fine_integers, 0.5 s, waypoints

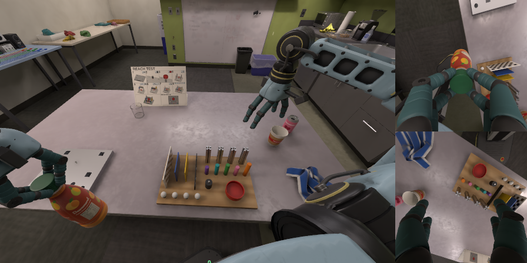R 373 -415 1115, 0 0 -100, 0 100 0, 112, tips 19 -66 131, 19 66 131, -19 66 131, -19 -66 131. L 375 186 1148, -1 0 -100, 74 -67 -1, 16, tips 19 16 130, 19 -16 130, -19 -13 130, -19 12 130. Base. Camera 126 -37 1425, 64 -31 -71, -43 -90 0
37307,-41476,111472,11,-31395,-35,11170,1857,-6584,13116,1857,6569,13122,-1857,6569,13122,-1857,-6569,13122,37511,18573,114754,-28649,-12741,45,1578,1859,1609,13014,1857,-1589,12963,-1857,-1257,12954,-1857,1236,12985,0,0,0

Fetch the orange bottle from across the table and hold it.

37320,-41418,111496,15,-31397,-8,11170,1857,-6583,13117,1857,6567,13123,-1857,6567,13123,-1857,-6567,13123,37529,18638,114892,-28646,-12739,48,44,1739,-883,11723,2257,2112,10461,-1357,1446,11353,-1357,-1664,11185,990,1210,-70
